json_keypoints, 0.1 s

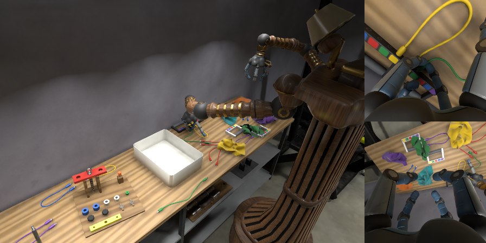R 561 -131 484, 5 -6 -100, 79 61 1, 60, tips 0 -40 179, 40 0 179, 0 39 179, -39 0 179. L 800 240 20, 1 -13 -99, -99 -14 1, 163, tips 0 149 155, 10 3 178, 0 -34 132, -12 3 179. Base. Camera -479 1331 1170, 66 -52 -54, -59 -81 5
{"right": {"points": [554.3, -124.2, 603.3, 529.1, -155.4, 483.4, 592.1, -106.6, 484.0], "thumb": [0.0, -39.9, 178.8], "index": [39.7, 0.2, 178.6], "middle": [-0.2, 39.4, 178.7], "ring": [-39.4, 0.3, 178.9]}, "left": {"points": [799.0, 255.7, 139.5, 709.5, 227.2, 21.2, 891.0, 253.6, 19.7], "thumb": [0.0, 148.8, 154.5], "index": [10.2, 3.3, 178.2], "middle": [0.1, -34.2, 132.3], "ring": [-11.7, 3.1, 179.0]}, "base": [0.0, 0.0, 0.000]}

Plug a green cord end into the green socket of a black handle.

{"right": {"points": [555.0, -124.1, 603.0, 529.7, -155.4, 483.1, 592.9, -106.5, 483.7], "thumb": [0.0, -40.4, 178.5], "index": [39.6, 0.2, 178.6], "middle": [-0.3, 39.1, 177.9], "ring": [-39.7, 0.3, 179.0]}, "left": {"points": [804.2, 256.6, 139.4, 715.6, 228.0, 20.4, 897.2, 254.6, 20.4], "thumb": [0.0, 148.9, 154.4], "index": [-5.5, -2.8, 168.4], "middle": [0.1, -34.3, 132.2], "ring": [4.3, -3.9, 169.1]}, "base": [-0.2, 0.0, 0.000]}
